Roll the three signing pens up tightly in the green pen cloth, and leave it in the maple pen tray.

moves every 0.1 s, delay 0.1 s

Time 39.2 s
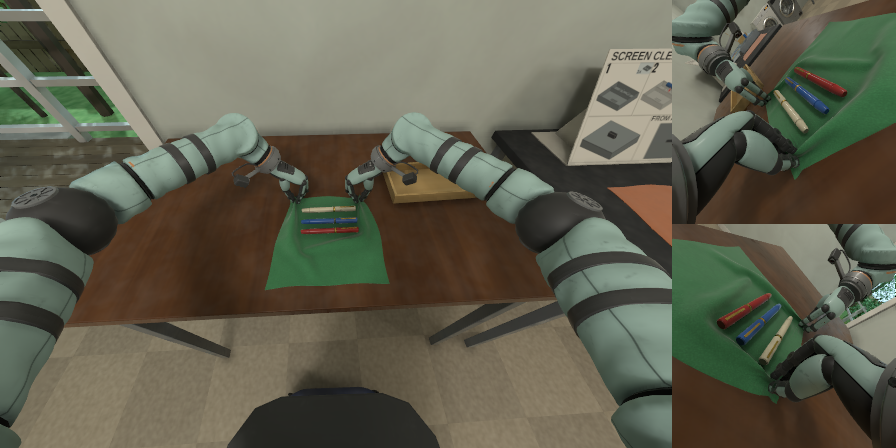C553 R516606359500600500400500500000t512529605i518541605m503540605e581560301 L476606358499600500400499492000t512469605i518459605m503460606e416554296 E498538

R500488495 L500489495m500503498
L500493497
Rt501512496i499492497
R500499499m500496498 Lt502485495
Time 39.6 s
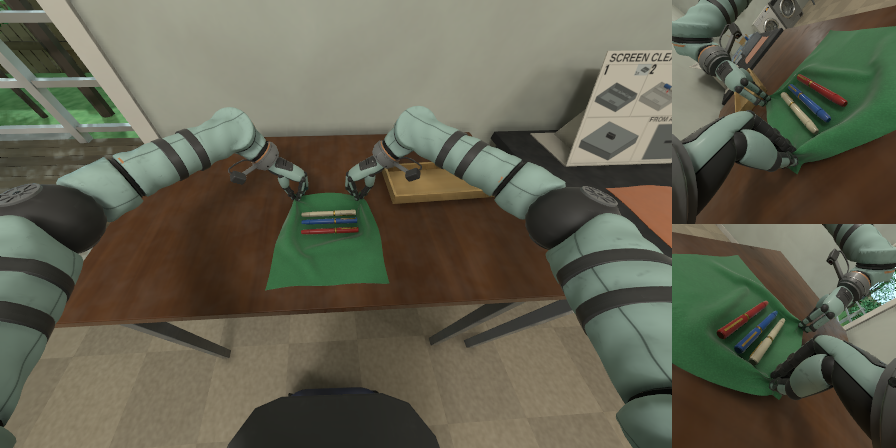C553 R517603358500600500400500500000t512532604i518542605m504542605e583558302 L476603357500600501400500492000t512467605i517457606m503458605e414553296 E498538

hold
hold
R500498498
hold
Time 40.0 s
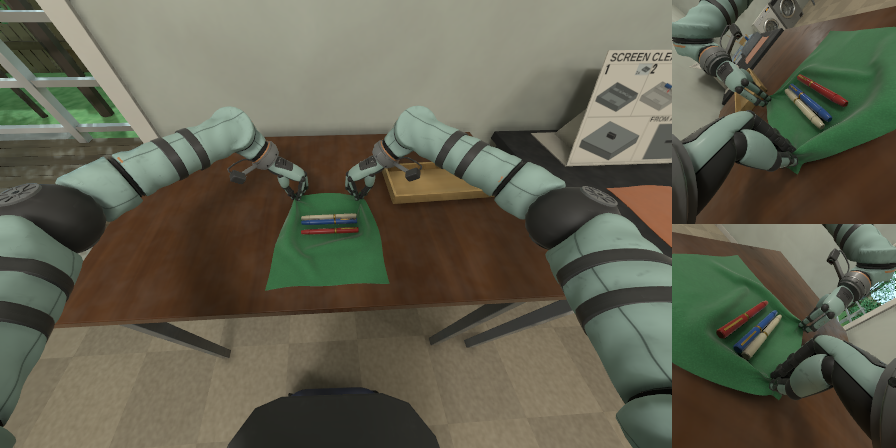C553 R517603358500600500400500500000t512532604i518541605m504541605e583558301 L476603357500600501400500492000t512467605i517456606m503458606e414553296 E498538

R500498498 L500498498
R502494494 L499494494
R504490489501500500500 L498490489
R504489485502500500500 L497489484502500500500
R503491482504500500500 L498491481504500500500
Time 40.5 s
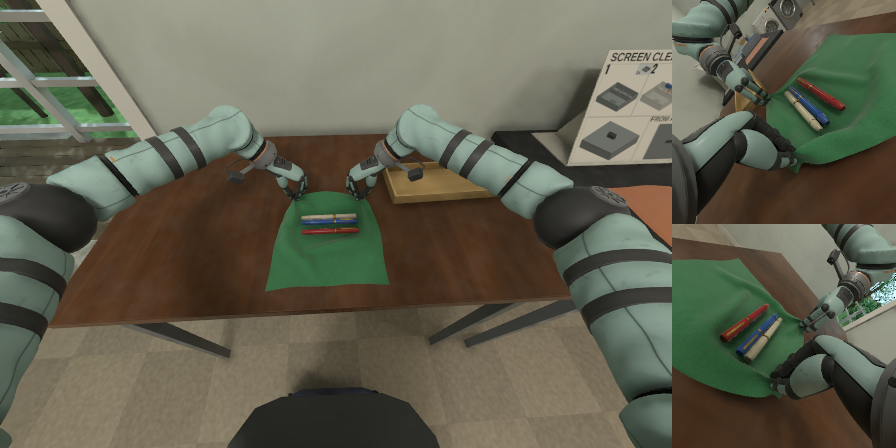C553 R517601355500600500400500500000t512532604i518541605m504541605e586557300 L476601354500600501400500492000t512467605i517456606m503458606e411552295 E498538

R502493479505500500500 L499494480505500500500
R502496477506500500500 L500496478506501500500
R502498477508500501500 L500497476507501500500
R501498477508500501500 L501498476508500500500
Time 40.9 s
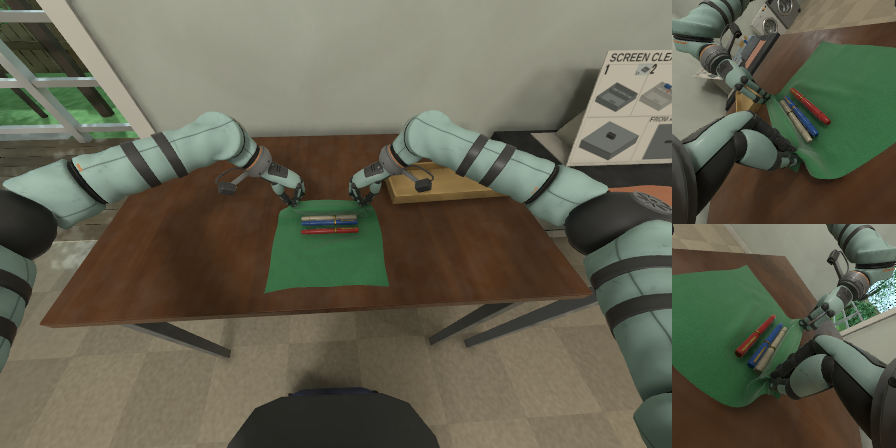C553 R518598347500600508400500500000t512532604i518541605m504541605e595556297 L475598346500600509400500493000t512467605i517456606m503458606e402550290 E498538

R501501476508500500500 L501501477509500500500e485496489
R501504477509500500500 L500504477509500501500
R501506479509499501500 L501506478508500501500
R501508480508499501500 L501508480508500500500
